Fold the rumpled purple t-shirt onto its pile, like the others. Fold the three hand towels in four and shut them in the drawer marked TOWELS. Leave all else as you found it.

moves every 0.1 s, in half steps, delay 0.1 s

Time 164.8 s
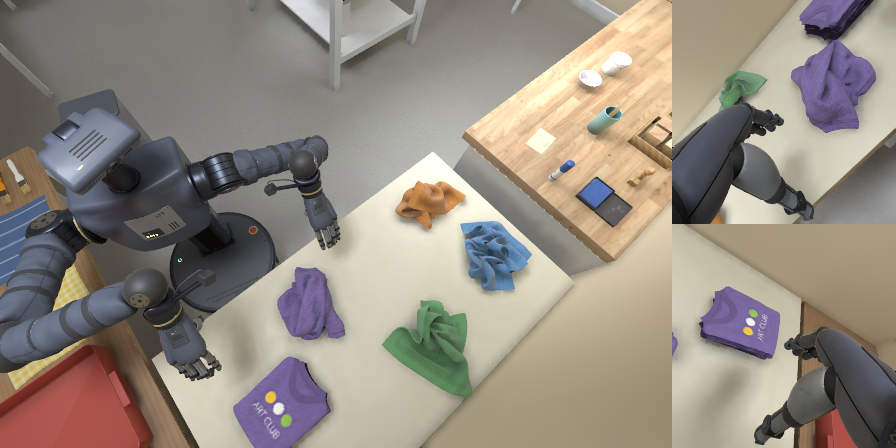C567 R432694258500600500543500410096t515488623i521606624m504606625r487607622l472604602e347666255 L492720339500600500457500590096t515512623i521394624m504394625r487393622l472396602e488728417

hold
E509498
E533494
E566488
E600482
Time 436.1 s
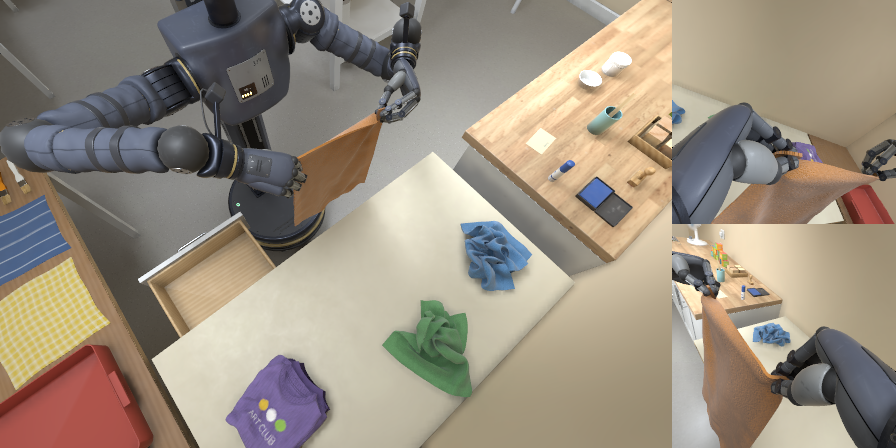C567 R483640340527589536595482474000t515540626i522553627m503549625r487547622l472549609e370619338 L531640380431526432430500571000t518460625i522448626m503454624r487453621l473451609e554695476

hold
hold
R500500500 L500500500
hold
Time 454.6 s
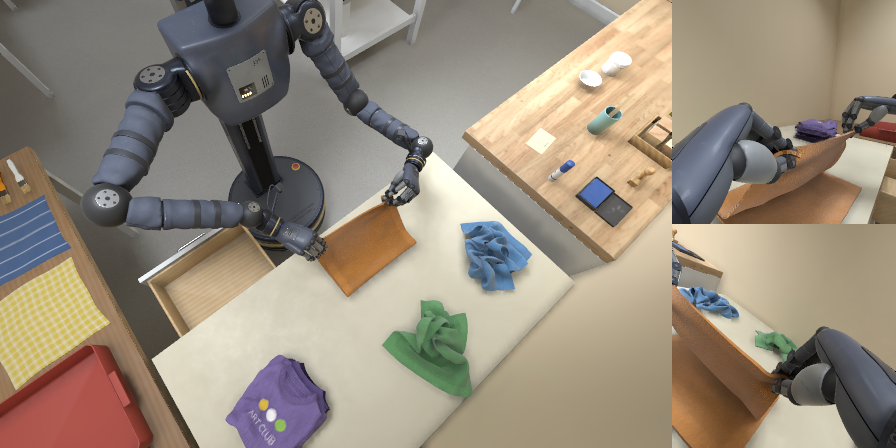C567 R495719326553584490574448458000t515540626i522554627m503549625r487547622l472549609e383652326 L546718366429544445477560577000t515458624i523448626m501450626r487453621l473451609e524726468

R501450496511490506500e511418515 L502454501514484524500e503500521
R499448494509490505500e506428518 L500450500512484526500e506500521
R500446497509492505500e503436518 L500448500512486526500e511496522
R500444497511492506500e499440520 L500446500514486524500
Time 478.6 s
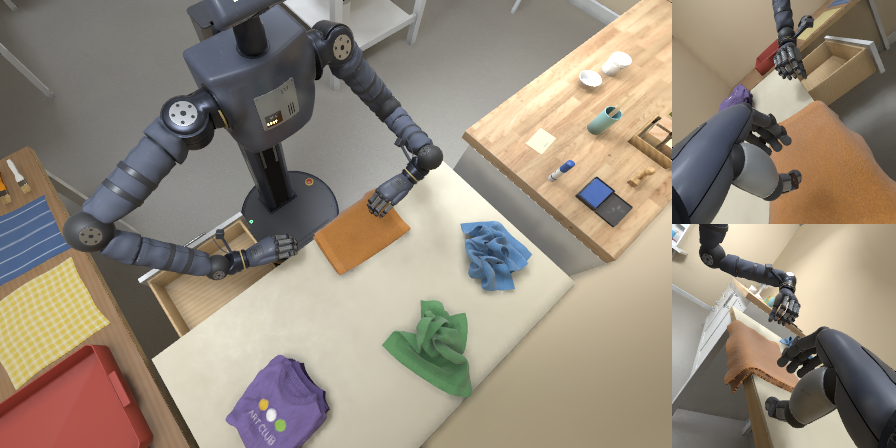C567 R467742333561574527568433529040t515519624i521574626m504574625r488575621l473577610e368667315 L538732362476595482577530556033t515477624i521429626m504429625r487429621l472427609e553721452

R498504496501488498500 L458496429509500486500
R498504496501488498500 L458498429509500486500
R500506497503490497500 L456498430509502486500
R500506497501490496500 L456498430510502485500
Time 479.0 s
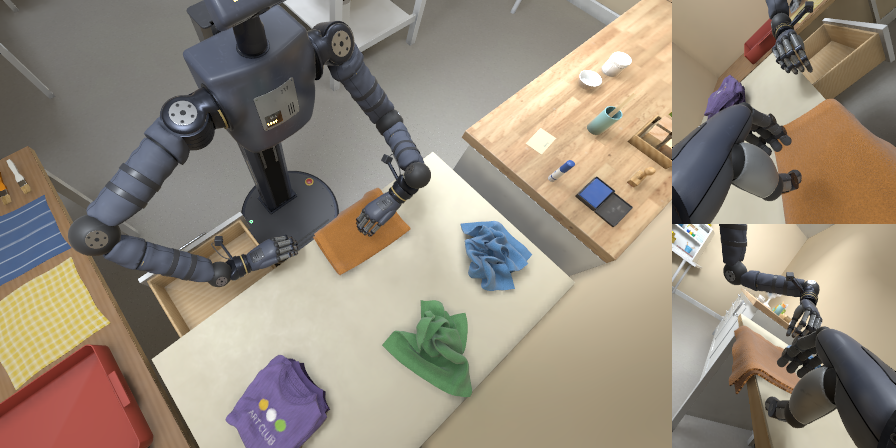C567 R467743333560573532565432534040t515519624i521574626m504574625r488575621l473577610e371667314 L530731349484598489580519557033t515477624i521429626m504429625r487429621l472427609e552720439

R501506498500488497500 L456500430511500483500
R501506498501488498500 L456506430511500483500
R501508498501488498500 L458514432511502483500e490462424
R500510500501488498500e516512493 L458526437511502483500e486462432
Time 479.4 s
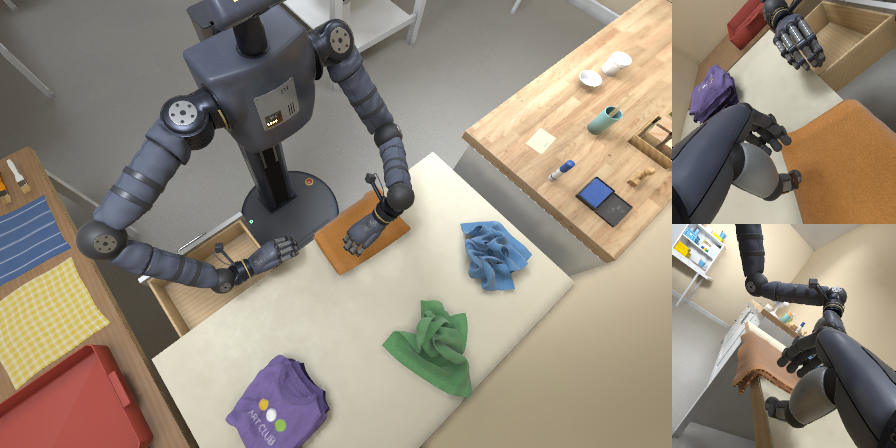C567 R467744333559572538561430539040t515519624i521574626m504574625r488575621l473577610e375668312 L521732334496600498582504557033t515477624i521429626m504429625r487429621l472427609e549715421

R500510500500488500500e514516496 L461534440511502483500
R500512500500490500500e514514496 L464538447509500486500
R501510498501490498500e514512496 L467536455506500487500
R501506498 L475530467505500488500
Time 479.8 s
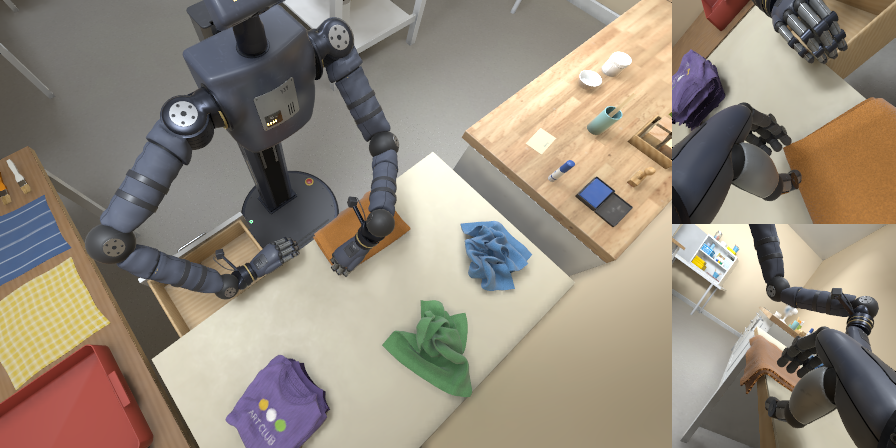C567 R467747333556571543557430543040t515519624i521574626m504574625r488575621l473577610e378671310 L513740321508599506582490556033t515477624i521429626m504429625r487429621l472427609e544708406

R502506501500496500500 L482520478504502493500
L490510490
R500500500500498500500
L500500500
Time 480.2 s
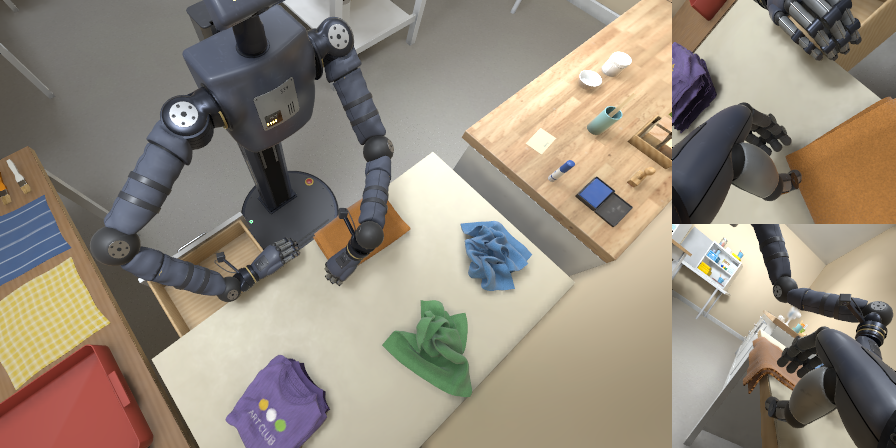C567 R467748333555571545555429545040t515519624i521574626m504574625r488575621l473577610e380672310 L510744317513599509582485555033t515477624i521429626m504429625r487429621l472427609e539705400

hold
hold
L500506500
L500512500
L500518500
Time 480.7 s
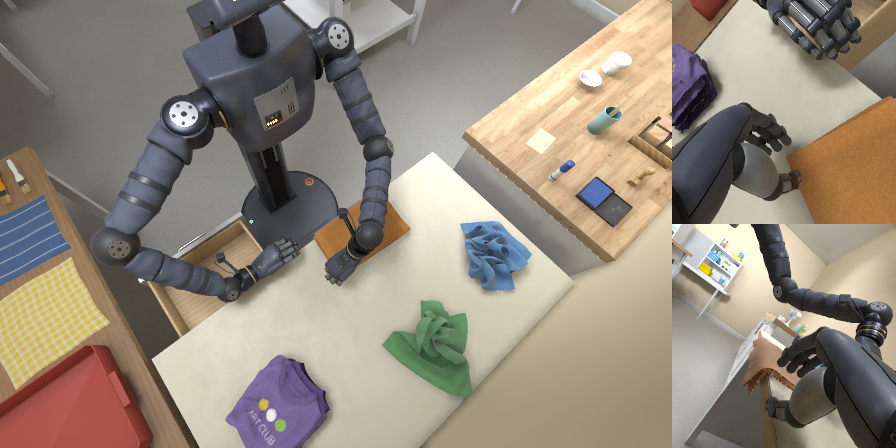C567 R467747333554571545555429545040t515519624i521574626m504574625r488575621l473577610e380672310 L510744317512599508582485555033t515477624i521429626m504429625r487429621l472427609e539706400

L500520500501498498500
L500524500
L500522500
L499516502
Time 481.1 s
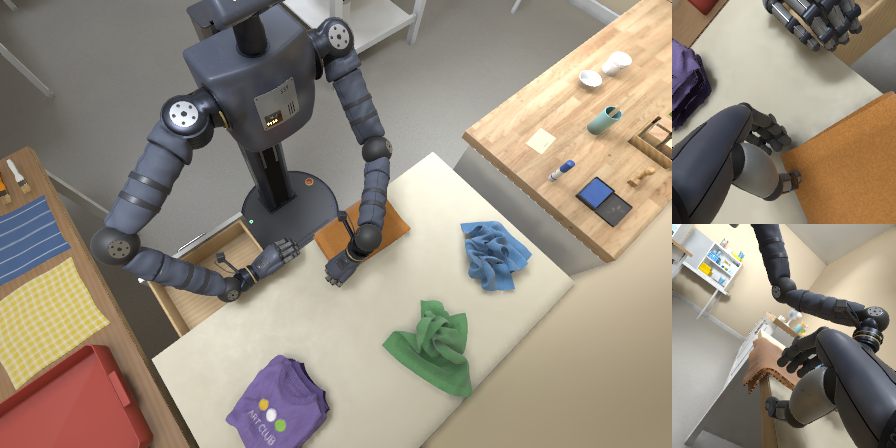C567 R467747333554571545555429545040t515519624i521574626m504574625r488575621l473577610e380672310 L510748317513599509581484556033t515477624i521429626m504429625r487429621l472427609e538707400

L499510502
L500506500
hold
hold
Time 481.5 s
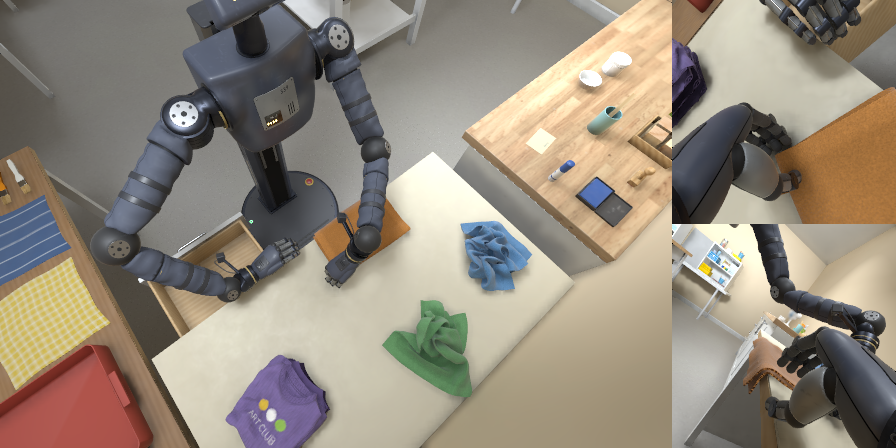C567 R467747333554571545555429545040t515519624i521574626m504574625r488575621l473577610e380672310 L510751317513599509581484556033t515477624i521429626m504429625r487429621l472427609e537708401

hold
L500500500
L502504501
L502506501
L502508501
L502508501
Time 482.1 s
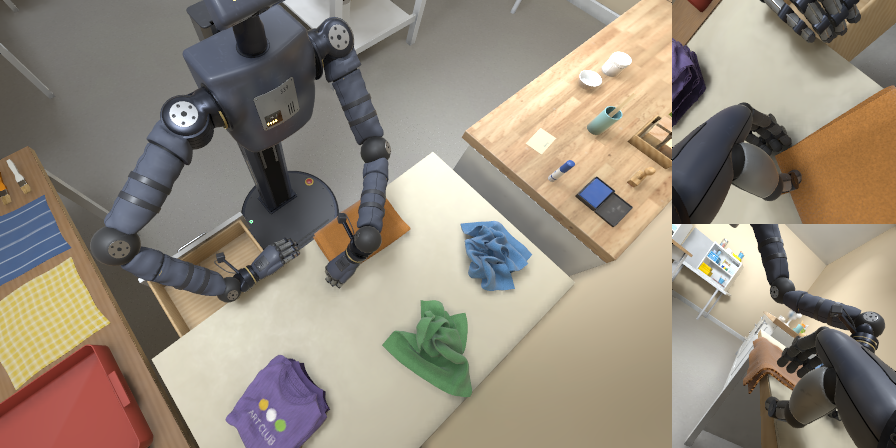C567 R467747333554571545555429545040t515519624i521574626m504574625r488575621l473577610e380672310 L510752317513599509581484556033t515477624i521429626m504429625r487429621l472427609e537708401

L502510501
hold
Lt500499500
hold
Li501499500
hold
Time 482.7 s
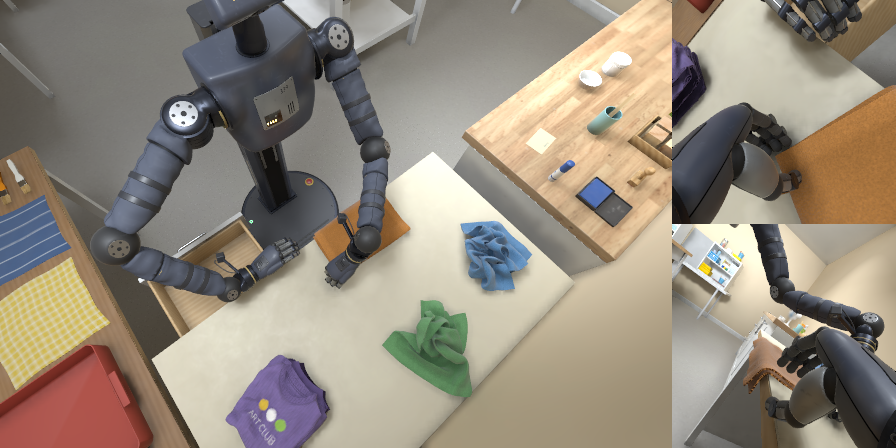C567 R467747333554571545555429545040t515519624i521574626m504574625r488575621l473577610e380672310 L510752317513599508582485556032t515477625i521430625m504429625r487429621l472427609e537708401

hold
Lt500494500i500503501m500505500r500505500l500505500
hold
Lt500494500i500504500m500505500r500505500l500505500
Lt500494500i500506500m500505500r500505500l500506500
Lt500494500i500506500m500505500r500505500l500506500
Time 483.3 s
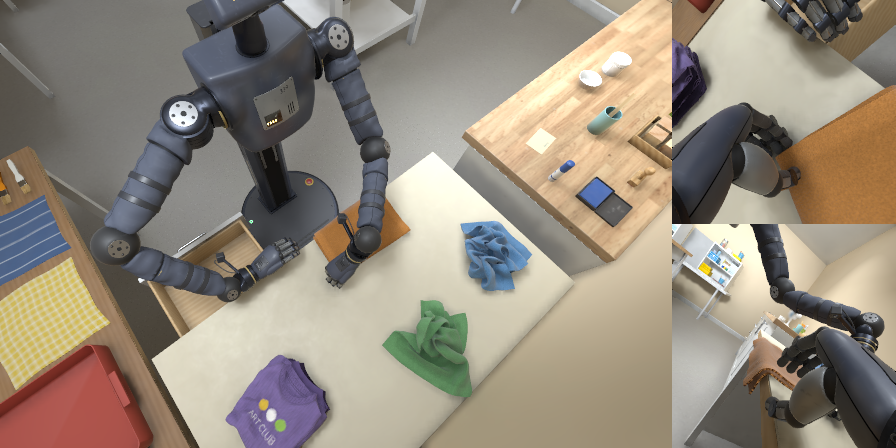C567 R467747333554571545555429545040t515519624i521574626m504574625r488575621l473577610e380672310 L510752317513599508582485556024t515473625i521433626m504434625r487434621l472432609e537708401

Lt500493499i500505500m500505500r500505500l500506500
Lt500492499i500506500m500505500r500505500l501506500
L503510503t500497499i500507499m500505500r500505500l501506500
Li500507499m500505500r500505500l500506500
